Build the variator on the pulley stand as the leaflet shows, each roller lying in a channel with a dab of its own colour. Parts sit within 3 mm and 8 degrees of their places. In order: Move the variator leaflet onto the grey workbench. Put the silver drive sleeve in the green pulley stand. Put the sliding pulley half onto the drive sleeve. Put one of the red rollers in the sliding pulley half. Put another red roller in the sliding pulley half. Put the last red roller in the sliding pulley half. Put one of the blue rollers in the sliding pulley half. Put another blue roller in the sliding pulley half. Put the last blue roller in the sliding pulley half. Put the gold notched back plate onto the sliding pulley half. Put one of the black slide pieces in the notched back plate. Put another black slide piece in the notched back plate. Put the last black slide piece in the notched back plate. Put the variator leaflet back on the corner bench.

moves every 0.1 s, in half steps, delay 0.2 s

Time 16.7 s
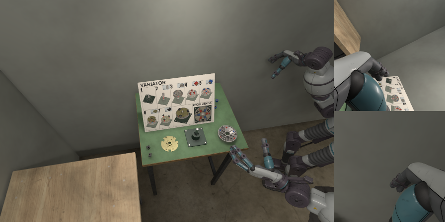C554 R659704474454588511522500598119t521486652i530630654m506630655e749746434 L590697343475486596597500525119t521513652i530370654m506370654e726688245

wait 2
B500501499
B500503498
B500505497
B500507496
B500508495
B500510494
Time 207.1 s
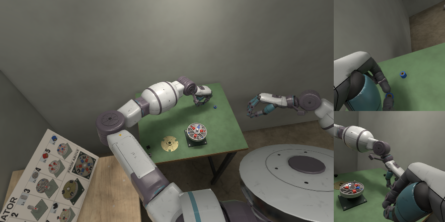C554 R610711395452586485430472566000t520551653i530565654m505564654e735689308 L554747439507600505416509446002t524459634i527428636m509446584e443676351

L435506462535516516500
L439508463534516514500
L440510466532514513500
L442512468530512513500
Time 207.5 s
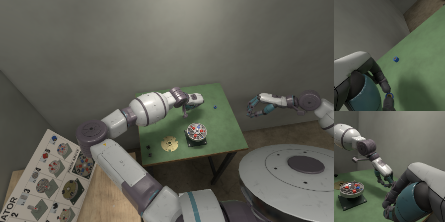C554 R610711395452586485430472566000t520551653i530565654m505564654e735689308 L539747432498595532409511459002t524459634i527428636m509446584e429674338

L447512471528512513500
L453512473526510510500
L459512474524508510500
L460514477523508509500
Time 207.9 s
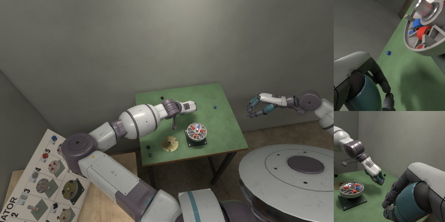C554 R610711395452586485430472566000t520551653i530565654m505564654e735689308 L527749426493585552405510471002t524459634i527428636m509446584e419677325

L466514480521508509500
L467516484517506506500
L474518486515504506500
L476518488513502505500
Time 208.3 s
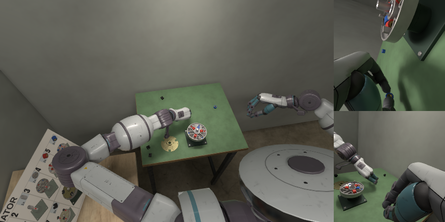C554 R610711395452586485430472566000t520551653i530565654m505564654e735689308 L519751422491575566403508478002t524459634i527428636m509446584e413681314

L484518490511502505500
L487514495507502504500
L494514499
L498510502502500500500
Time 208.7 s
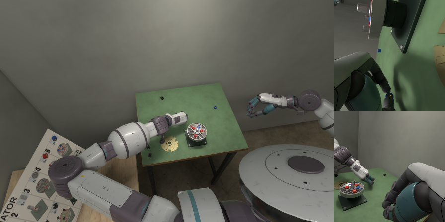C554 R610711395452586485430472566000t520551653i530565654m505564654e735689308 L514754420491568572402507481002t524459634i527428636m509446584e411686307

Le502500502
hold
hold
hold
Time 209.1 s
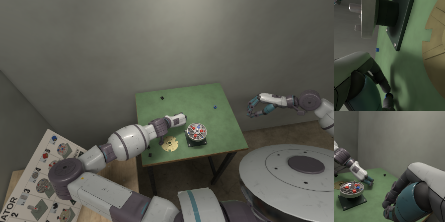C554 R610711395452586485430472566000t520551653i530565654m505564654e735689308 L513756420490567574402506481002t524459634i527428636m509446584e411687306

Lt500497499i501502499m500499499
Lt500499500i500501500m500499500
Lt500501500i500499500m500501500
Lm500501501
Lt501502500i500499500
Lt500502500i499497500m500500501
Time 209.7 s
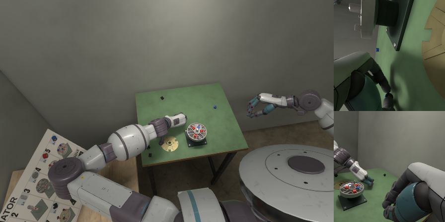C554 R610711395452586485430472566000t520551653i530565654m505564654e735689308 L513756420490567574402506481003t524459634i527427636m509446583e411686306

Lt500505500i499494500m500500505
Li499493500m500500506
Lt500503500m500499506
Lm500499504
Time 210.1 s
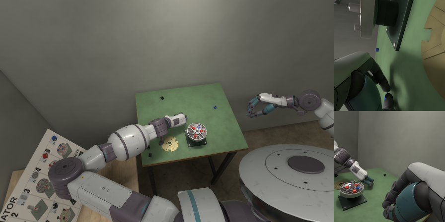C554 R610711395452586485430472566000t520551653i530565654m505564654e735689308 L513756420490567574402506481006t524462634i526424636m509447585e411686306

Lm500499503
L500498500
hold
L500494500
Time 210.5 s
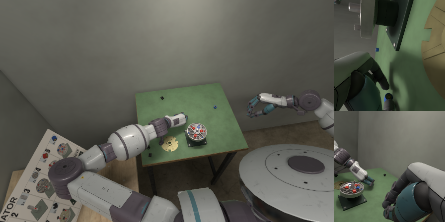C554 R610711395452586485430472566000t520551653i530565654m505564654e735689308 L513756420490567574402506481012t524465634i526419636m509446592e411686306

L500492500498498500500
L500484498490494498500
L500480498483490494500
L500480500474480490500
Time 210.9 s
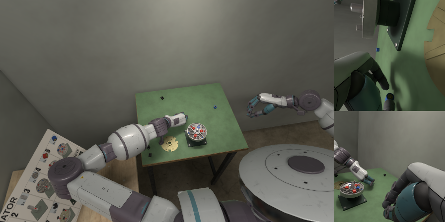C554 R610711395452586485430472566000t520551653i530565654m505564654e735689308 L513755420490567573402506481013t524465634i526419636m509445592e411686306

L500486500466468486500
L500488502463458481500
L497488503464452479500
L497492503466448480500e515506526
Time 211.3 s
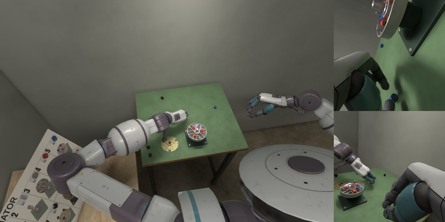C554 R610711395452586485430472566000t520551653i530565654m505564654e735689308 L513752419486579560406508467013t524465634i526419636m509445593e412682309

L497492503468446478500e515506526
L497492505470444477500e512506521
L495494505475444476500
L494492507479442477500
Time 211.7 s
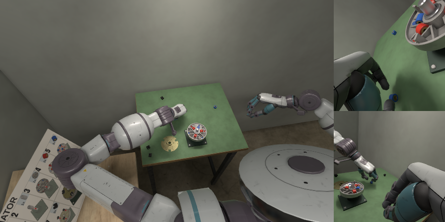C554 R610711395452586485430472566000t520551653i530565654m505564654e735689308 L512751419483593533425509434013t524465634i526419636m509445593e414683314

L493498503479442475500
L493496505483442474500
L493496505485442474500e507514506
L493498505489444477500
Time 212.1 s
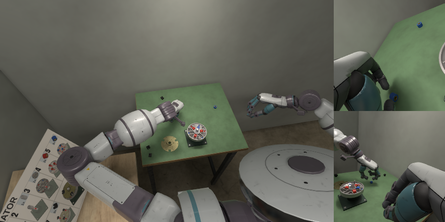C554 R610711395452586485430472566000t520551653i530565654m505564654e735689308 L512750418491599511459506409013t524465634i526419636m509445593e416686317

L493498503490448479500
L493502503494454482500
L495500503497462485500
L497504505498472489500
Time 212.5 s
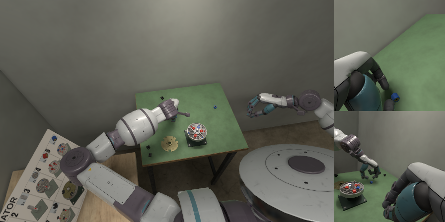C554 R610711395452586485430472566000t520551653i530565654m505564654e735689308 L511750419506600501498502400013t524465634i526419636m509445593e418690318

L497506505498480491500
Le503500505
L498504502500496500500
L500500500
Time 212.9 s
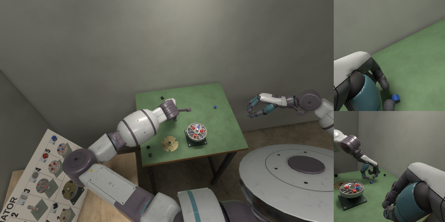C554 R610711395452586485430472566000t520551653i530565654m505564654e735689308 L510750420515599502520499402013t524465634i526419636m509445593e419693318

hold
hold
L508508502t500498500i500501500
L514516503
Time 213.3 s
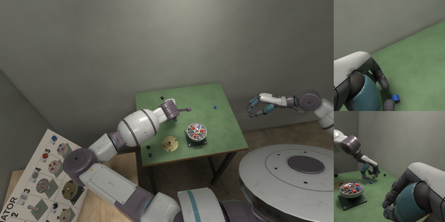C554 R610711395452586485430472566000t520551653i530565654m505564654e735689308 L510750420515599502521499402013t524465634i526419636m509445593e419692318

L516522504
L510520502
L506516501
L502510500
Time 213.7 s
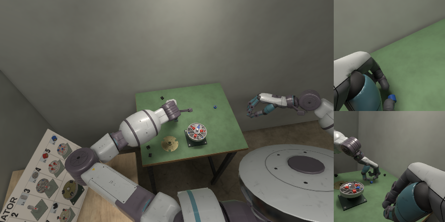C554 R610711395452586485430472566000t520551653i530565654m505564654e735689308 L512753420515599502521499402010t524463634i526420636m509445593e420694319

L500506500
hold
hold
hold
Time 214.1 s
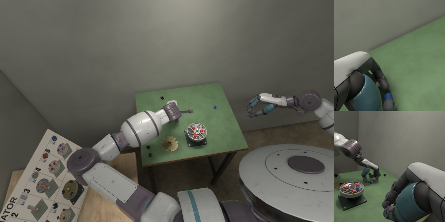C554 R610711395452586485430472566000t520551653i530565654m505564654e735689308 L513755420515599502521499402010t524463634i526420636m509445593e421695320

Lt500498500i501504500
L498498502t500497500i501506500
hold
Lt500497500i501506500
Lt500497500i501506500
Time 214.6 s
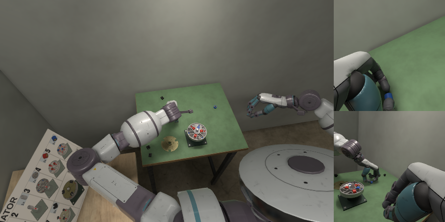C554 R610711395452586485430472566000t520551653i530565654m505564654e735689308 L513755421515599502521499402006t524461634i527424636m509445593e421695320

Lt500497500
Lt500496499i500506499
Lt500500499i500501499
Lt500498498i500503498m500500498
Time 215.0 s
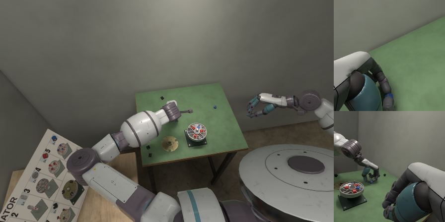C554 R610711395452586485430472566000t520551653i530565654m505564654e735689308 L513755421515599502521499402000t524459634i528430636m509445593e421695320

L500496498m500501496
L500490498t501496498i501504498
L500480498m500500496
L501472496498498500500m500500496
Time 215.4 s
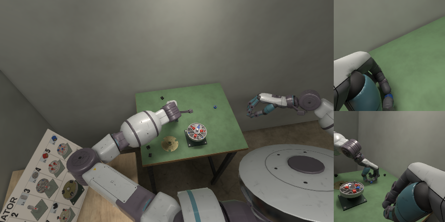C554 R610711395452586485430472566000t520551653i530565654m505564654e735689308 L513755420515599502521499402001t524459633i527430636m509446590e421695320

L504466491496498501500t500496499m500500496e498478508
L506462485494500501500
L510460476493500503500m500499497
L514460464491500502500
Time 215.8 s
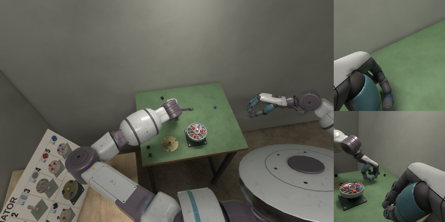C554 R610711395452586485430472566000t520551653i530565654m505564654e735689308 L513749419515599501522497403000t524459634i528431636m509446585e420693320

L521462453491498504500
L525462446491498504500
L531466437491500502500e502482509
L538468431e502482509
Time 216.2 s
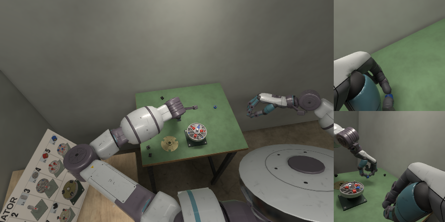C554 R610711395452586485430472566000t520551653i530565654m505564654e735689308 L516741411513599496523493403001t524459634i528431636m509445583e420689321

L546472426500500502500
L550478425504500501500
L551484432506502499500
L548492441509504498500
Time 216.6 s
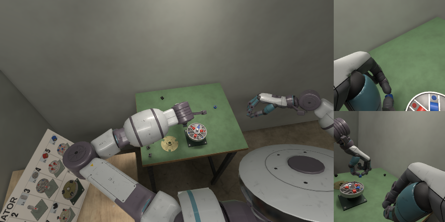C554 R610711395452586485430472566000t520551653i530565654m505564654e735689308 L524735397512599495523492403001t524459634i528431636m509445583e420686323

L541504456509502498500e508510510
L529514472507502497500e509512506
L518516486
hold
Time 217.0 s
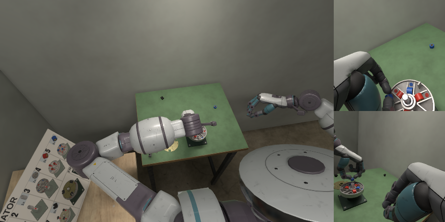C554 R610711395452586485430472566000t520551653i530565654m505564654e735689308 L533734387513599501522498402001t524459634i528431636m509445583e422689325

L502504500500500500500
hold
L500500500
hold
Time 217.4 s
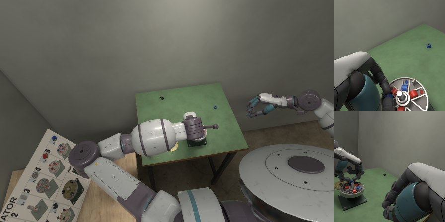C554 R610711395452586485430472566000t520551653i530565654m505564654e735689308 L535735386514599502521499402001t524459634i528431636m509445583e423691325

L500506498
L500512498500502500500
L500514498
L500510500
hold
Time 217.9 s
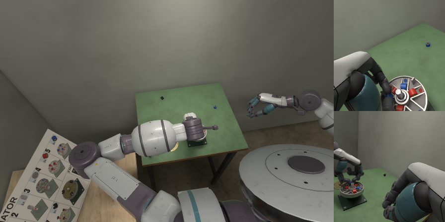C554 R610711395452586485430472566000t520551653i530565654m505564654e735689308 L535737386513599501520499402001t524459634i528431636m509445583e423691325

hold
hold
L500502500
L498504500
L498506500500498500500
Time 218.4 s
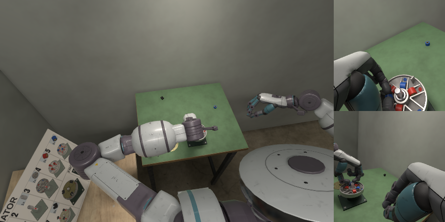C554 R610711395452586485430472566000t520551653i530565654m505564654e735689308 L535738386514599501520499402001t524459634i528431636m509445583e423692324

L500506500
L502506500
L500504500
L500506500
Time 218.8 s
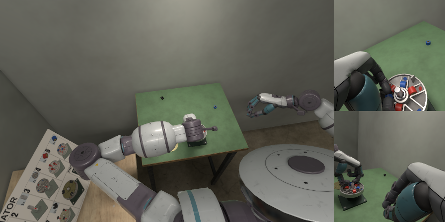C554 R610711395452586485430472566000t520551653i530565654m505564654e735689308 L535739386514599502521499402001t524459634i528431636m509445583e423693324

L500510500
L500510500
hold
L500500500t501496498i500503499
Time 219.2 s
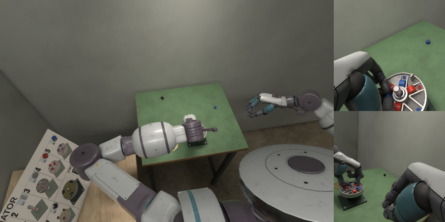C554 R610711395452586485430472566000t520551653i530565654m505564654e735689308 L535740386514599502521499402001t524459634i528431635m509445583e423693324

hold
hold
hold
hold
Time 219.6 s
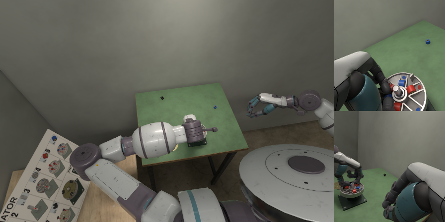C554 R610711395452586485430472566000t520551653i530565654m505564654e735689308 L535740386514599502521499402001t524459634i527431635m509445583e423694324

hold
Lt501497499i500502500
Lt500499500i500501500
L500500500t500501500i500499500
hold
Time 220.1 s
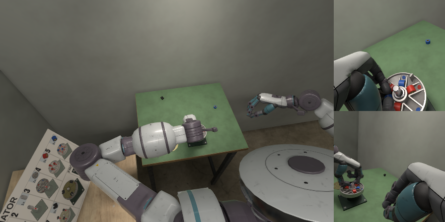C554 R610711395452586485430472566000t520551653i530565654m505564654e735689308 L535740386514599502521499402001t524459634i527431636m509445583e423694324

Lt500502500i500498500
Li500498500
Lt500502500i499496500
Lt500501500
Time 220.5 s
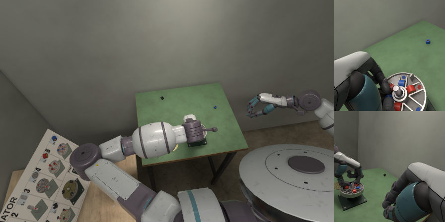C554 R610711395452586485430472566000t520551653i530565654m505564654e735689308 L535740386514599502521499402003t524460634i527430635m509445583e423694324

Lt500499500
Lt500499500i500498500
L500500500
L500498500
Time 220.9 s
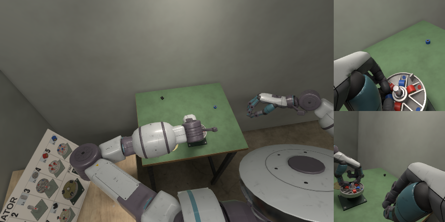C554 R610711395452586485430472566000t520551653i530565654m505564654e735689308 L535740386514599502521499402006t524462634i527427635m509445583e423694324

L500494500i500500501
L500490500i500499500m500500503
L500486500t500499499m500501506
L500480500t500498499m500500507
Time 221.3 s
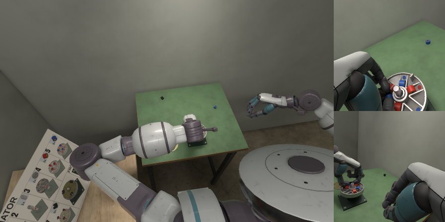C554 R610711395452586485430472566000t520551653i530565654m505564654e735689308 L535740386514599502521499402005t524461634i527426635m509445583e423693324

L500474500m500500506
L498470500m500500504
L498472500m500500503
L500484500
